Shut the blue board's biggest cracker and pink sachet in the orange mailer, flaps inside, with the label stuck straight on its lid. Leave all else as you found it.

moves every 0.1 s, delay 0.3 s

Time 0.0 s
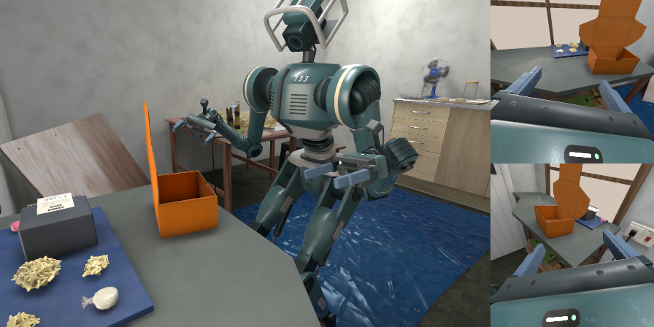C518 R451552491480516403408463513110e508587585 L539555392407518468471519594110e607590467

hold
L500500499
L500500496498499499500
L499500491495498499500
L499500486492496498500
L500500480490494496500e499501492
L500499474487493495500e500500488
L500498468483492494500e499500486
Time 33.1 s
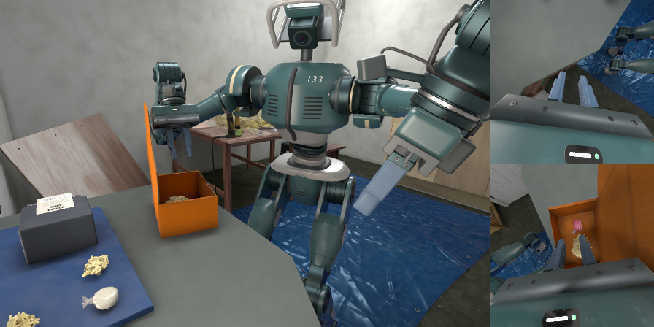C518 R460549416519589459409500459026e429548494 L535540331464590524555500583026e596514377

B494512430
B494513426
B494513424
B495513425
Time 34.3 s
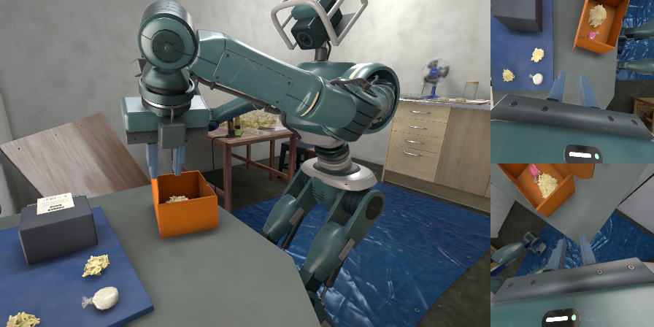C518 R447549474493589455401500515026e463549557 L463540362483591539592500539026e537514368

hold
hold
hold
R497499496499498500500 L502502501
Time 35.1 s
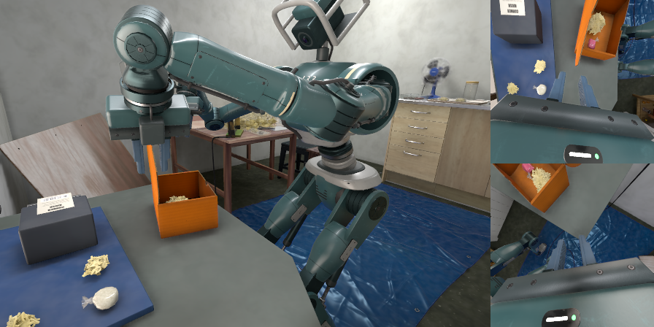C518 R446549477493589454401500516026e464548559 L460541365484591540593500536026e536515367

R479495473491484500500 L501501500
R478495473491484499500
R478495474491484499500
R480495475492484500500
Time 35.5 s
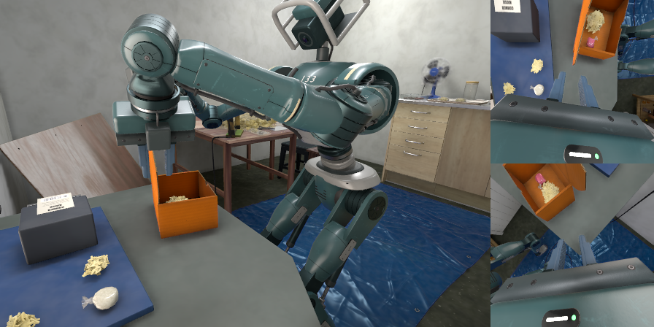C518 R438547467504584445400502496026e462546551 L461543366484590540593500536026e538517366

R481495477493486500500
R485496483494490500500
R490498489496493500500
R495499495
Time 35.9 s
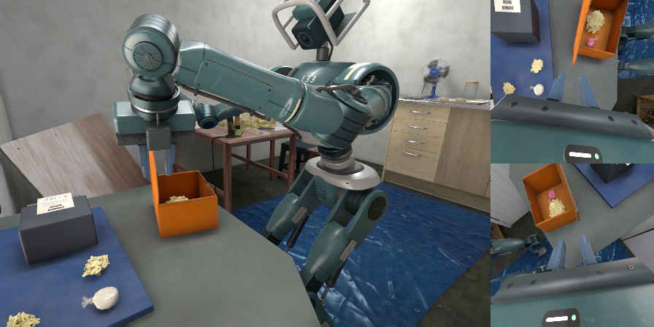C518 R429545456520576438404502472026e459542539 L461543366484590540593500536026e538517366

hold
hold
R501502498501500501500 L499502504498499499500
R503505494503500502500 L497505508496499498500
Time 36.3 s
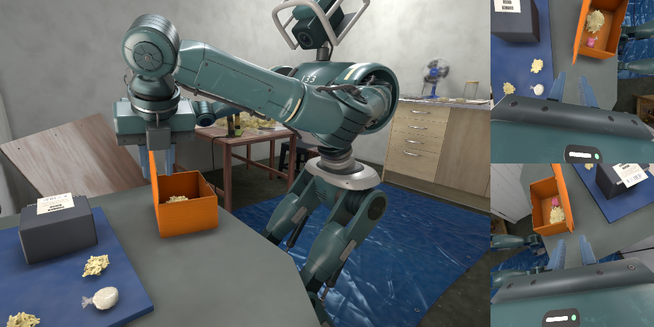C518 R426544452526573437407501463026e458540535 L461543366484590540593500536026e538517366

R505509489506500503500 L494509513494500498500
R507512485508499504500 L493512517492501497500
R507513484509499505500 L492513519491500496500
R507512484508500505500 L492512519491500496500
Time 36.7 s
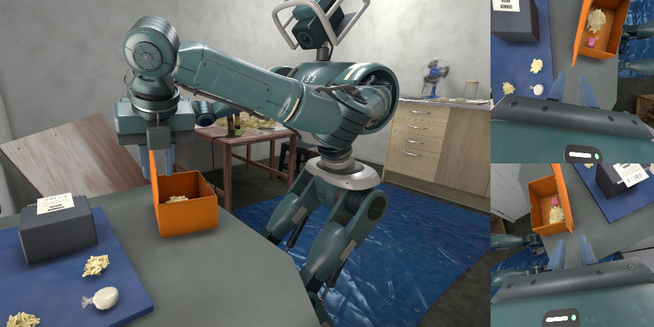C518 R427545450524576439407500463026e458539533 L460544368486592536593500537026e537517367

R506509488506500503500 L494509514493500497500
R504506492504500502500 L496506509496500498500
R501504497503500501500 L498503505498500499500
hold
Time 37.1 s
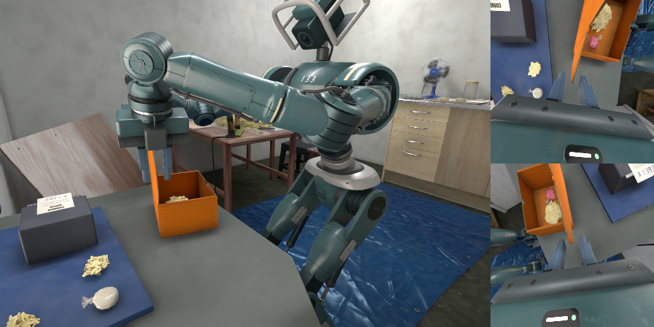C518 R430551443519584449407498462026e458538527 L457549376491597524593500536026e534518369

hold
R501500500500500500474 L500500499500500500474
hold
R500500500
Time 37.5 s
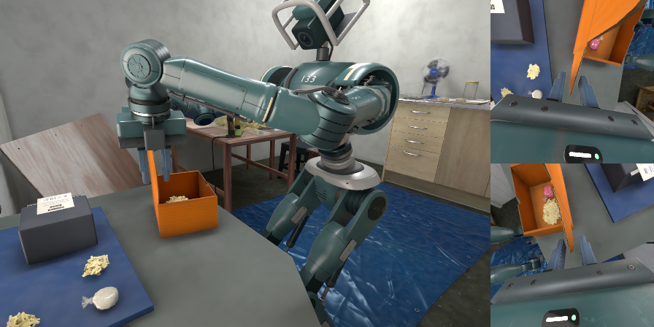C518 R430552442518586452407498462026e458537526 L456551378492597521593500536026e533518369

hold
hold
hold
hold
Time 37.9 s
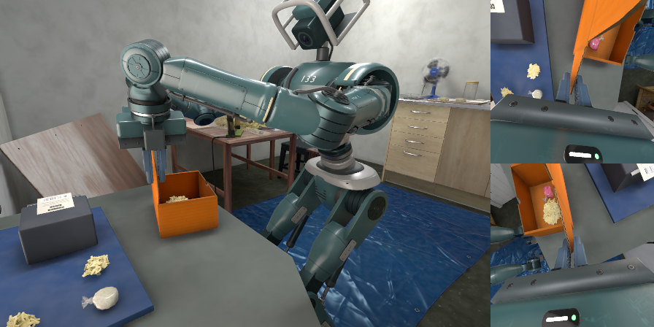C518 R431552442518586452407498462002e458537526 L456551377492598521593500536002e533518369

R501500500500503500500 L501499501500497500500
R503499500500506500500 L503499502500493500500
R506499501500511499500 L505499503500489500500
R508500501500515499500 L506500504500485500500
